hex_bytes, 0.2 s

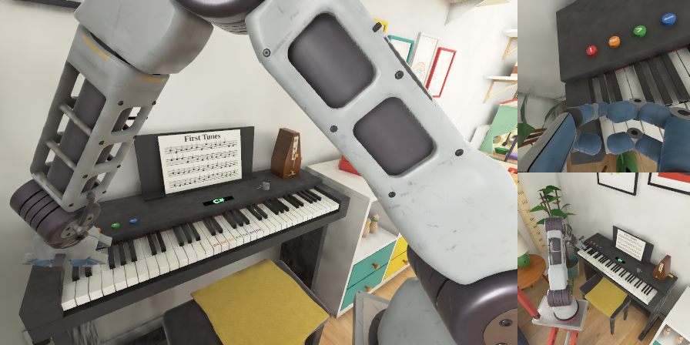R -382 396 396, -43 80 43, 89 29 35, 0, tips 0 0 147, 18 12 109, -18 11 108, -18 -11 108. Base. Camera 1189, 2 40 92, 100 -6 0

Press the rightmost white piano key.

9178F17077E5842848FFF800800800800800800800800800800800800800800800
